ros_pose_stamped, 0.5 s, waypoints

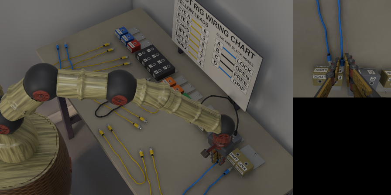R 797 -83 56, 11 8 -99, -50 87 1, 13. Base. Camera 354 -866 1502, 11 62 -78, 99 -17 1
pose: {position: {x: 0.7971, y: -0.0829, z: 0.0556}, orientation: {x: -0.258, y: 0.964, z: 0.024, w: 0.065}}
gripper: {position: 0.0128}
base: {forward: 0.0000, left: 0.0000, turn_left: 0.000}

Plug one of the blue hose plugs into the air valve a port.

pose: {position: {x: 0.7967, y: -0.0833, z: 0.1106}, orientation: {x: -0.057, y: 0.986, z: 0.145, w: 0.064}}
gripper: {position: 0.0000}
base: {forward: 0.0001, left: 0.0000, turn_left: 0.000}
